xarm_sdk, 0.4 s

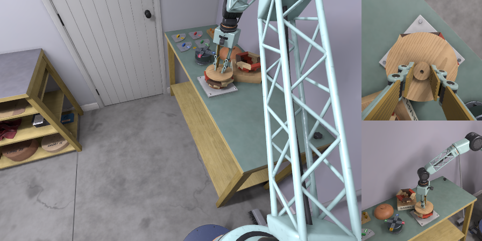R 1022 49 142, 0 0 -100, 53 85 0, 35. Base. Camera 55 217 795, 62 6 -78, 9 -100 0
arm.set_servo_cartesian([1021.8, 49.1, 142.2, -179.8, -0.1, 148.1])
arm.set_gripper_position(171)
base.move(0.0, 0.0, 0.0)

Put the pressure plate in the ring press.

arm.set_servo_cartesian([1021.7, 49.2, 136.0, -179.8, 0.0, 148.1])
arm.set_gripper_position(5)
base.move(0.0, 0.1, 0.0)
